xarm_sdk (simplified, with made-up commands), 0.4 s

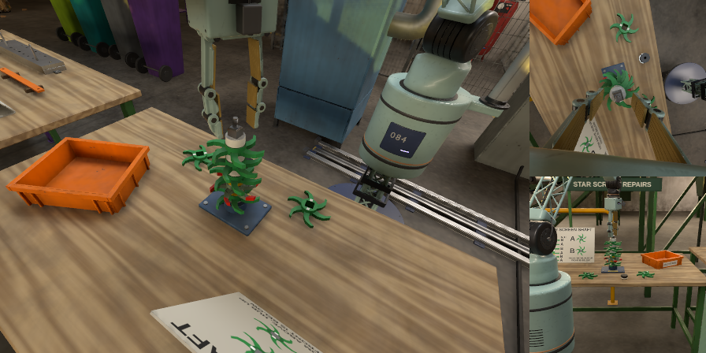R 742 -327 1061, -1 2 -100, -92 40 2, 71. Base. Camera 1098 -48 1320, -65 -36 -68, -54 84 8
arm.set_servo_cartesian([742.3, -326.9, 1060.9, 178.9, 0.5, -113.5])
arm.set_gripper_position(341)
base.move(0.0, 0.0, 0.0)

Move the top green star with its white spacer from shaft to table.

arm.set_servo_cartesian([742.5, -326.7, 1018.6, 180.0, 0.1, -113.5])
base.move(0.0, 0.1, 0.0)
